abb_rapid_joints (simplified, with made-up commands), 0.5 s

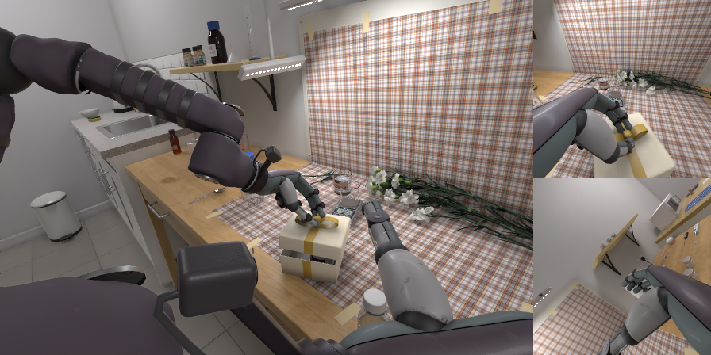R joints -13 0 1 139 21 -55 56, 592 -189 313, 84 55 2, 54 -84 2, 114, tips 15 -24 137, 21 109 141, 4 109 141, -13 110 136, -28 111 118. L joints 3 24 10 103 93 -21 -58, 676 127 118, 37 -46 -81, -79 -62 0, 11, tips 15 -27 140, 23 -53 140, 6 -51 141, -9 -36 58, -23 -35 52. Torso joints 493. Camera 393 -282 451, 37 83 -42, 88 -46 -13
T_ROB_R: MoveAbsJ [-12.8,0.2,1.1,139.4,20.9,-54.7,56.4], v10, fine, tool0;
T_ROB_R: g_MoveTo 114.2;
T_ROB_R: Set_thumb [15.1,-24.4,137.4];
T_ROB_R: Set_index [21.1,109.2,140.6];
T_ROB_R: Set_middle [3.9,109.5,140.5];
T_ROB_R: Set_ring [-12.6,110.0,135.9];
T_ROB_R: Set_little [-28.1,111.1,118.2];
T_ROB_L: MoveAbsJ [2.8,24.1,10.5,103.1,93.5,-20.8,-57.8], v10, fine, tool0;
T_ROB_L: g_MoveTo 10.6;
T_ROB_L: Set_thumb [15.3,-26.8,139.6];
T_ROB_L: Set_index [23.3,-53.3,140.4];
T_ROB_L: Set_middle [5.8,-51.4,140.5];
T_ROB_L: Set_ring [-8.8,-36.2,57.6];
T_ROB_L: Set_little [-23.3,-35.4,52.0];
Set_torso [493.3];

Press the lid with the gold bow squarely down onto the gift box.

T_ROB_R: MoveAbsJ [-12.8,0.2,1.1,139.4,20.9,-54.7,56.3], v10, fine, tool0;
T_ROB_L: MoveAbsJ [2.9,23.3,9.8,104.3,92.1,-21.1,-56.0], v30, fine, tool0;
T_ROB_L: g_MoveTo 0.3;
T_ROB_L: Set_thumb [15.3,-39.8,136.6];
T_ROB_L: Set_index [22.3,-48.3,138.4];
T_ROB_L: Set_middle [5.8,-42.4,136.5];
T_ROB_L: Set_ring [-8.8,-35.4,58.0];
T_ROB_L: Set_little [-23.3,-35.4,52.1];
